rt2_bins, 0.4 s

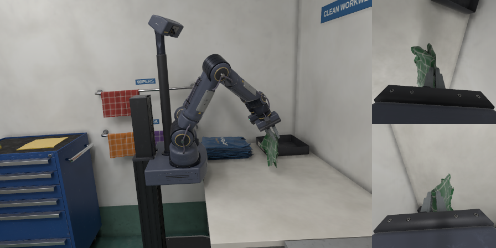R 526 -102 1052, 46 11 -88, -89 5 -46, 10. L 525 32 1053, 47 -5 -88, 88 3 46, 3. Base. Camera 119 -1312 1420, -3 97 -22, 100 2 -7

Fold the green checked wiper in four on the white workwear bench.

0 129 147 119 160 137 131 241 129 144 138 161 139 130 255 128 128 128
